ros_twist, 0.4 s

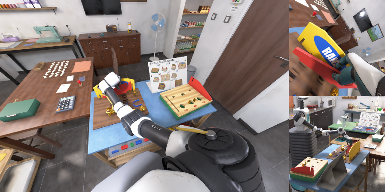R 700 -213 947, 7 -27 -96, 99 -13 11, 4, tips 15 35 124, 24 54 126, 7 55 126, -10 43 56, -22 42 50. Base. Head -34 46. Camera 68 -47 1489, 57 -39 -73, -56 -83 1

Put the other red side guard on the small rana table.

twist: {linear: {x: -0.104, y: -0.120, z: 0.059}, angular: {x: 0.07, y: 0.31, z: 0.61}}
gripper: {position: 0.000}
thumb: {thumb_x: 0.000, thumb_y: 0.000, thumb_z: 0.000}
index: {index_x: 0.000, index_y: 0.000, index_z: 0.000}
middle: {middle_x: 0.000, middle_y: 0.000, middle_z: 0.000}
ring: {ring_x: 0.000, ring_y: 0.000, ring_z: 0.000}
little: {little_x: 0.000, little_y: 0.000, little_z: 0.000}
cmd_vel: {linear: {x: 0.000, y: 0.000}, angular: {z: 0.000}}
head: {pan: 0.00, tilt: 0.00}
